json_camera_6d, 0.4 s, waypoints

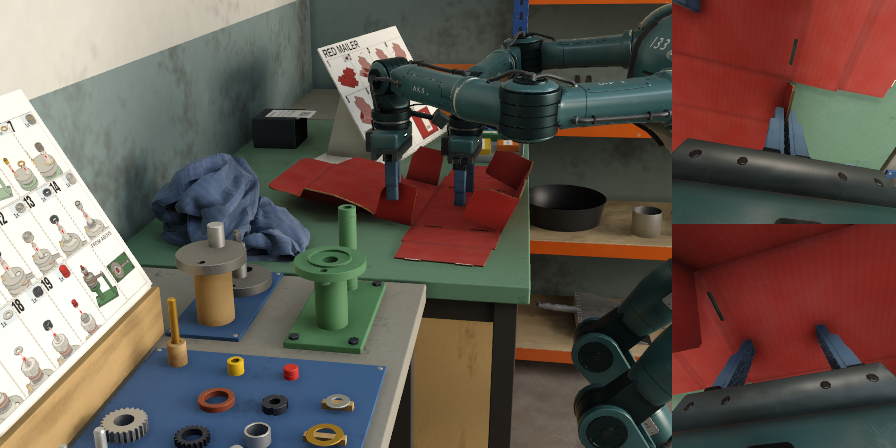R 252 -62 1625, 3 94 34, -32 33 -89, 80. L 103 -57 1484, 5 94 34, -32 34 -89, 3. Base. Camera 523, -3 -94 -34
{"right": {"position": [0.252, -0.062, 1.625], "rotation": [0.948, 0.088, -0.307, -0.319, 0.335, -0.887], "gripper": 0.080}, "left": {"position": [0.103, -0.057, 1.484], "rotation": [0.947, 0.068, -0.313, -0.317, 0.338, -0.886], "gripper": 0.003}, "base": [0.000, 0.000, 0.000]}

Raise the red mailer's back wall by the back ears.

{"right": {"position": [0.252, -0.049, 1.632], "rotation": [0.944, 0.090, -0.316, -0.328, 0.333, -0.884], "gripper": 0.080}, "left": {"position": [0.142, -0.057, 1.469], "rotation": [0.937, 0.253, -0.242, -0.321, 0.340, -0.884], "gripper": 0.004}, "base": [0.000, 0.000, 0.000]}
